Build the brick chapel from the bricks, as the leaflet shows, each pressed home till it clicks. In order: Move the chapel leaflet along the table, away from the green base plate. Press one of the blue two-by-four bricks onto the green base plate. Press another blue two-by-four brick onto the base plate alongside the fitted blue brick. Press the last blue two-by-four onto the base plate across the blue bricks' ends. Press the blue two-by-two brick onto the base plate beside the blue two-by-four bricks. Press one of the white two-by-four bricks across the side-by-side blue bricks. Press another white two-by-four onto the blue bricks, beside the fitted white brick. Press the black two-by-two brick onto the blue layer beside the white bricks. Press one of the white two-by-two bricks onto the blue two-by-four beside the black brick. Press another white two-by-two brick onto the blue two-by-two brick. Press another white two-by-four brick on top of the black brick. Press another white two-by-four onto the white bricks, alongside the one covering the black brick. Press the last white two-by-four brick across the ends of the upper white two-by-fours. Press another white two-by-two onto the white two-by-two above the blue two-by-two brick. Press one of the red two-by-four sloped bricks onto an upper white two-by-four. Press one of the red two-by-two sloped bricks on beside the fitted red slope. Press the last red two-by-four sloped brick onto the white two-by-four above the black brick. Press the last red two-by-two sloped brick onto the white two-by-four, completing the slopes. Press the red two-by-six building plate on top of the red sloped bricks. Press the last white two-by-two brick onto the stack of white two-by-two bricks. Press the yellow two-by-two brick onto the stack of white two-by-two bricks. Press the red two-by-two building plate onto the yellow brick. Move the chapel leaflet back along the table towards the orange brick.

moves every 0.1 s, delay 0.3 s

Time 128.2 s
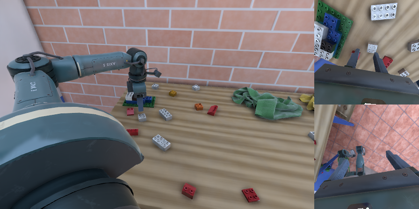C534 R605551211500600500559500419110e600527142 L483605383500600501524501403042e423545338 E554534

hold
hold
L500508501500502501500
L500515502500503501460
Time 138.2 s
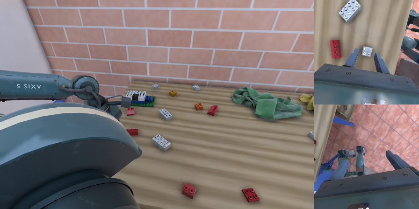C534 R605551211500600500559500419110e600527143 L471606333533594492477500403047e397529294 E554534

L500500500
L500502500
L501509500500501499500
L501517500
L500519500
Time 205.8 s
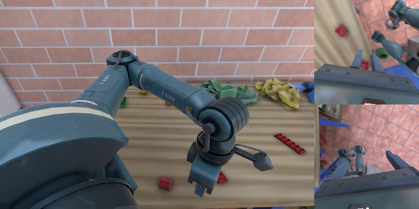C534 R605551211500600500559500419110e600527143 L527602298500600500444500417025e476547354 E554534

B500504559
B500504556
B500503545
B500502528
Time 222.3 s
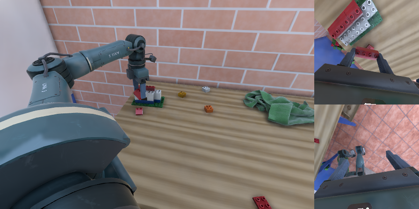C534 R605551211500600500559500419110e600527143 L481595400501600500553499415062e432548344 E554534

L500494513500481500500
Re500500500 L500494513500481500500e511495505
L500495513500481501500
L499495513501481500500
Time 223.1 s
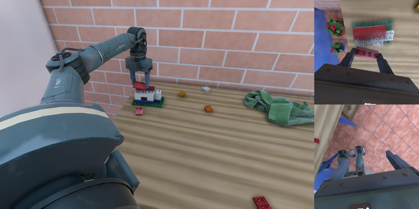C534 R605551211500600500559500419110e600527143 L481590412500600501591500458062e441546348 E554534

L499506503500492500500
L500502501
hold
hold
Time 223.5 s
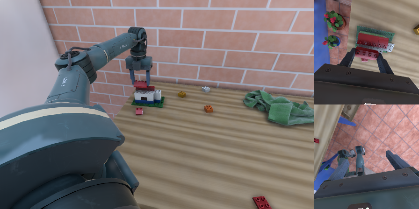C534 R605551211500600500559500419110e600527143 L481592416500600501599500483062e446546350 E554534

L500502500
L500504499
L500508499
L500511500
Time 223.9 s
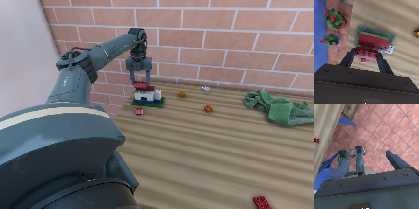C534 R605551211500600500559500419110e600527143 L481592417500600501599500484062e446546350 E554534

L500511501
L500509502
L500507501
L500505500
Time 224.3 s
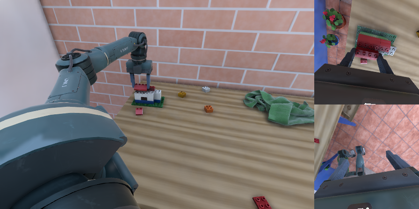C534 R605551211500600500559500419110e600527143 L481596416500600501599500484062e445547350 E554534

L500503500
L500503500
L500506500
L500510500
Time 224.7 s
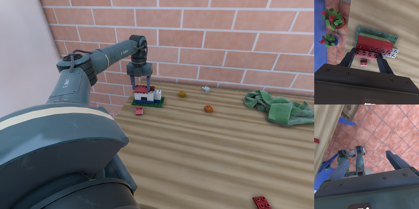C534 R605551211500600500559500419110e600527143 L481598417500600501599500484062e445548350 E554534

L500515500
L500518500500500501500
hold
hold
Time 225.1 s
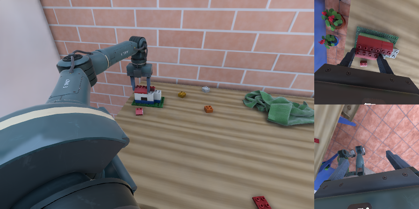C534 R605551211500600500559500419110e600527143 L481599417501600502599500484062e445548351 E554534

L499510500
L499503500
L500502500499500500500
hold
hold
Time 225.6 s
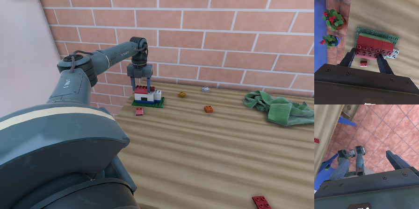C534 R605551211500600500559500419110e600528143 L481599417500600502599500484062e445548350 E554534

hold
L500502500499500500510
L500502500499500500509
L500501500
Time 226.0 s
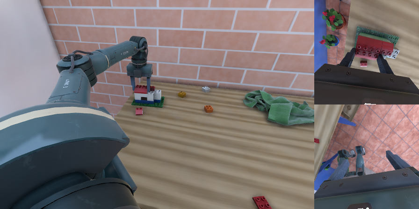C534 R605551211500600500559500419110e600527143 L481599417500600502599500484062e445548350 E554534

hold
L500493500500502500500
L500483499500504500500
L500479496500509500460
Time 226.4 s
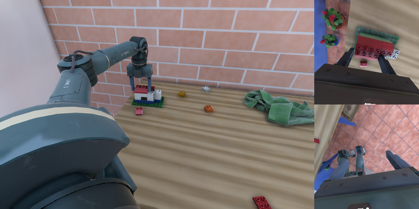C534 R605551211500600500559500419110e600527143 L481600417500600501599500484071e446548350 E554534

L499484490500515500460
L498491486500518500463
L497496484500519500500
L497499483500519500500
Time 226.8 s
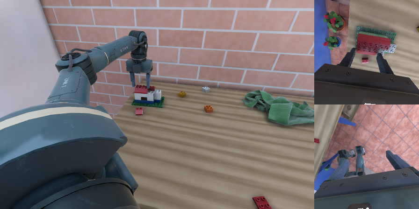C534 R605551211500600500559500419110e600527143 L481593415500600501596500471053e444547350 E554534

L498500483499519500500
L498501483499519500500
L498502483500520500500
L498504484500519500500
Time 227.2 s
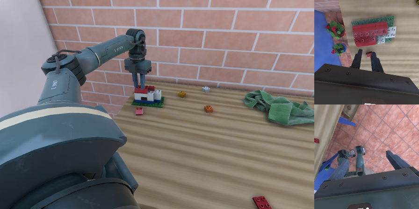C534 R605551211500600500559500419110e600527143 L480591408500600501585501448025e438547347 E554534

L498507485499519500500
L498510487499519500500
L498512489500519500500
L499514491500519500500
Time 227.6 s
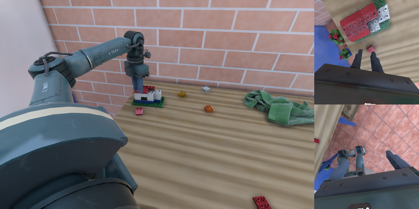C534 R605551211500600500559500419110e600527143 L479593400500600500563501423025e431548343 E554534

L499516493500519500500
L499517496500519500500
L499517497500519500500
L500516498500518500500
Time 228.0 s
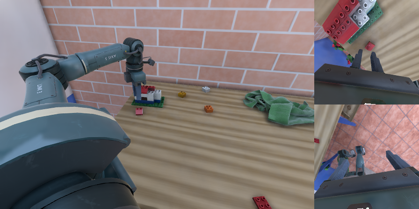C534 R605551211500600500559500419110e600527143 L479598396500600500542500409025e428548341 E554534

L500516499499516500500
L500512500500511500500
L500506500500505500500
L500501500
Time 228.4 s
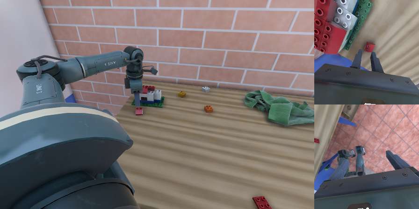C534 R605551211500600500559500419110e600527143 L478606395500600500515500401025e426548341 E554534

hold
hold
L502507499
L505513499500501500475
L504510499
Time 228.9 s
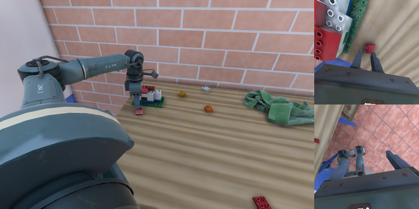C534 R605551211500600500559500419110e600527143 L478608395500600500507500400025e427549341 E554534

L501504500
hold
hold
hold
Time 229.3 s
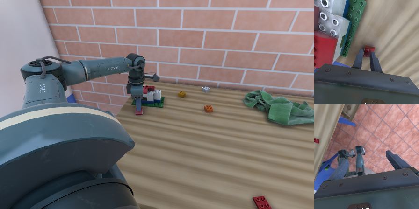C534 R605551211500600500559500419110e600527143 L480612395500600500506500400012e428549341 E554534

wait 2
L501486502500502499500
L503471505500504499500
L508462512500506500500
L514460519500507500500
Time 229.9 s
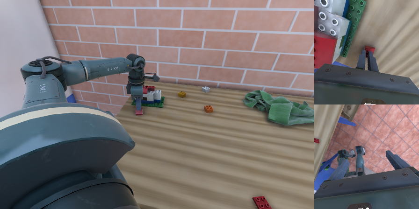C534 R605551211500600500559500419110e600527143 L480612395500600500507500400008e428549341 E554534

Re500500500 L519462525500508500500e532493517
L521467529500508500500
L522473532501508500500
L521484530501507501500
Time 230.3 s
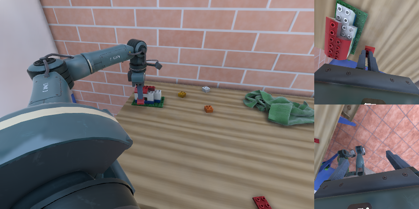C534 R605551211500600500559500419110e600527143 L484595401501600500497500400008e436547346 E554534

L514499520501505501500
L506511509500503500500
L501511504
hold
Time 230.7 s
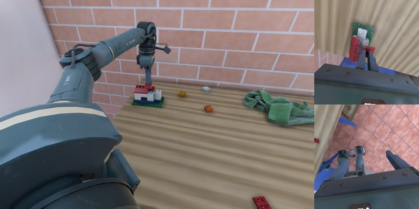C534 R605551211500600500559500419110e600527143 L493585414500600500486500401008e454544352 E554534

L500500500501500500500
hold
hold
L500502500
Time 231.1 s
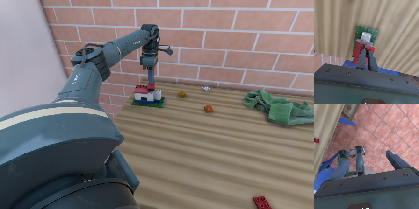C534 R605551211500600500559500419110e600527143 L494588416500600500484500401008e454545352 E554534

L500505500499500501500
L500509500
L500511501
L499511501
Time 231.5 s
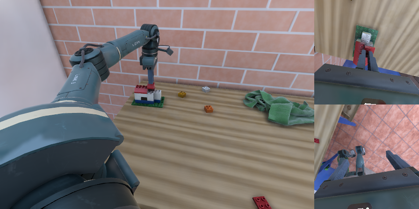C534 R605551211500600500559500419110e600527143 L494589416500600500484500401008e454545353 E554534

L498509501
L499507501
L500505501
L500503500
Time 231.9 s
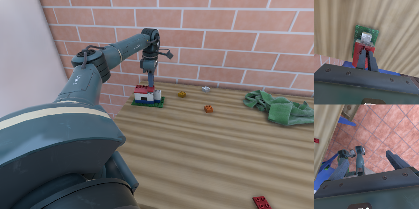C534 R605551211500600500559500419110e600527143 L494593416499600500484499401008e455546353 E554534

L500502500
L500503500
L500504500
hold
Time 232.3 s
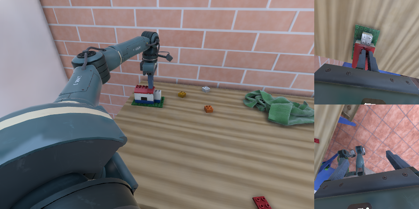C534 R605551211500600500559500419110e600527143 L493595416499600500484500401008e454547353 E554534

L500502500500500500500
hold
hold
L500502500500500500510
L500502500500500500508
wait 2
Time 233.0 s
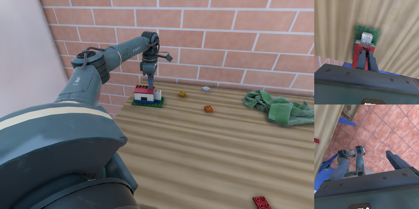C534 R605551211500600500559500419110e600527143 L493595416500600500484500401008e454547353 E554534

L500500500
L500497500
L500495500
L500495500
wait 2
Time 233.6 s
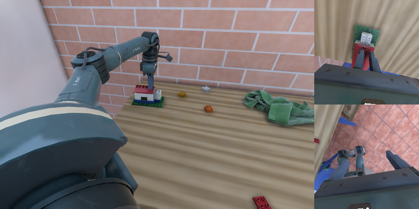C534 R605551211500600500559500419110e600527143 L493595416499600500484500401016e454546352 E554534

L500500500500500499484
hold
L500500500500500500500
hold
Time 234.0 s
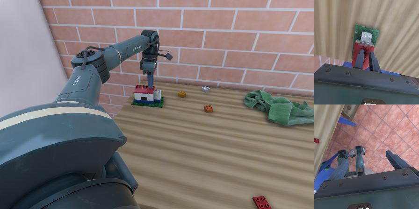C534 R605551211500600500559500419110e600527143 L493594416500600500484500401016e454546352 E554534

L500501500
L500502500
L500505500
L500507500
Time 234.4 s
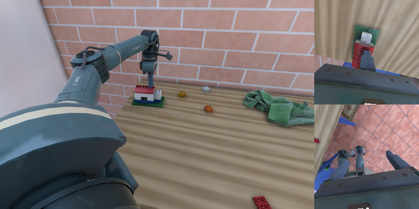C534 R605551211500600500559500419110e600527143 L493594416500600500484500401000e454546352 E554534

L499509500
L499513499
L499514500
L499515500
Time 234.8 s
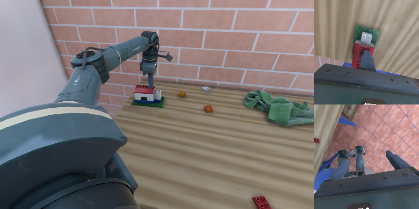C534 R605551211500600500559500419110e600527143 L493595416500600500484500401000e454547353 E554534

L499514500
L499509500
L499503500
L500501500
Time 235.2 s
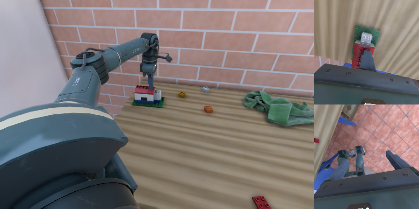C534 R605552211500600500559500419110e600528143 L493596417501600501484501401000e453547353 E554534

hold
hold
hold
L505491492
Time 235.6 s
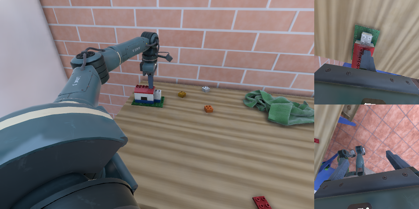C534 R605551211500600500559500419110e600527143 L493595416500600500484500401000e454547353 E554534

L512482483
L520481473
L524487467
L521492471
L515495480
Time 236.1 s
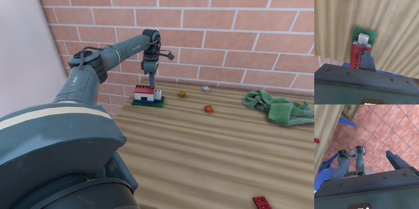C534 R605551211500600500559500419110e600527143 L497590411500600500484500401000e451546352 E554534

L508498490
hold
hold
L500500500
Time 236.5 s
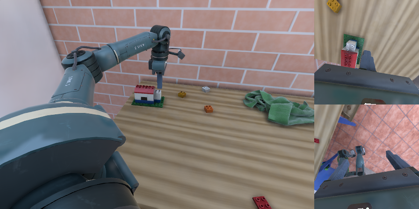C534 R605551211500600500559500419110e600527143 L504587401500600500484500401000e449546351 E554534

B500500499
B500499490
B500498474
B499498457
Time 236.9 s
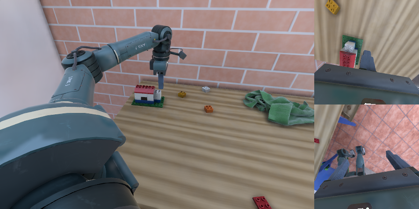C534 R605551211500600500559500419110e600527143 L505587400500600500484500401000e449546351 E554534

B499497445
B499496438
B499496438
B499497443
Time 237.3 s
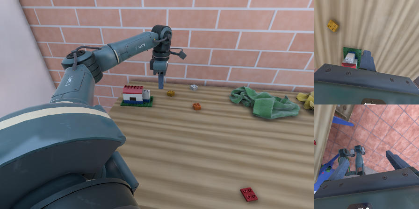C534 R605551211500600500559500419110e602527145 L505587400500600500484500401000e446546350 E554534

B499498454
B500498469
B500499486
B502501489
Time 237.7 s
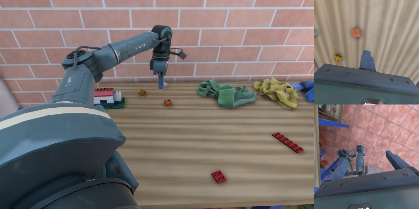C534 R605551211500600500559500419110e600527143 L505587400500600500484500401000e449546351 E554534

B506503476
B511505458
B514506445
B515506438
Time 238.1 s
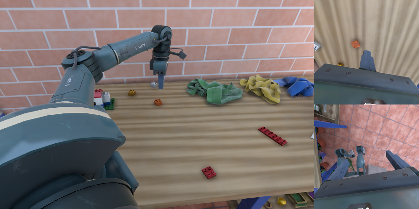C534 R605551211500600500559500419110e601527143 L505587400500600500484500401000e448546351 E554534

B515506437
B514506444
B511505455
B507503471
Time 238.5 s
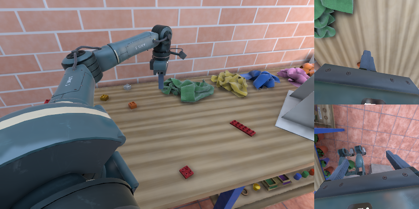C534 R605551211500600500559500419110e602527144 L505587400500600500484500401000e446546349 E554534

hold
hold
hold
hold
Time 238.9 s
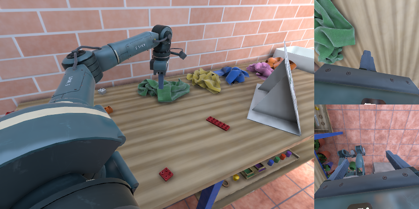C534 R605551211500600500559500419110e600527143 L505587400500600500484500401000e448546351 E554534

hold
L514505494500504500540
L529510488500509500540
L541514483500513500540
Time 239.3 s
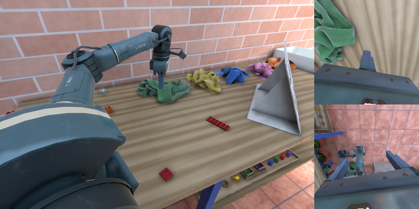C534 R605551211500600500559500419110e600527143 L505587400500600500484500401000e449546351 E554534

L546516481500514500538
L548516480500514500500
L548516480500515500500
L548516480500515500500
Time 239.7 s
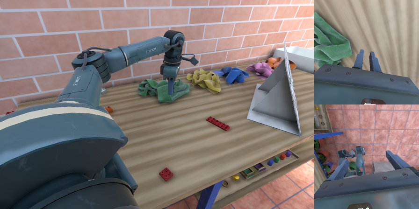C534 R605551211500600500559500419110e600527143 L521593393500600500468500405027e458547353 E554534

L547517480500514500500
L548517479500514499500
L547516480500515499500
L545516481500514500500
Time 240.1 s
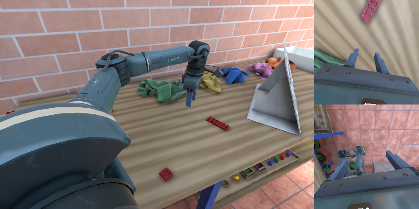C534 R605551211500600500559500419110e600527143 L542600384500600500447500415047e473550354 E554534

L540517483500513500500
L527517489500509500500
L514515495501506499500
L505510498
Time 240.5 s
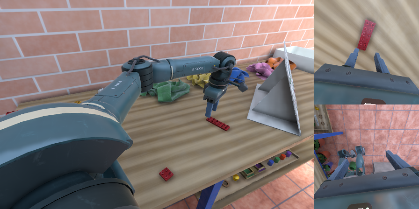C534 R605551211500600500559500419110e600527143 L561607376499600500431499428047e490553352 E554534

hold
hold
hold
hold
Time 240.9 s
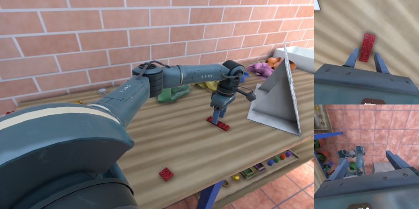C534 R605551211500600500559500419110e600527143 L565612374500600500427500432047e493555351 E554534

hold
L499500500
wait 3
L502505500499501500500
L503510499
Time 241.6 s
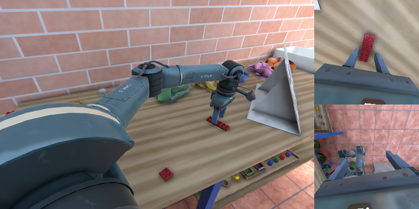C534 R605551211500600500559500419110e600527143 L565611374500600500427501432047e493555351 E554534

L503512499500501501500
L501511500
L500507500
hold
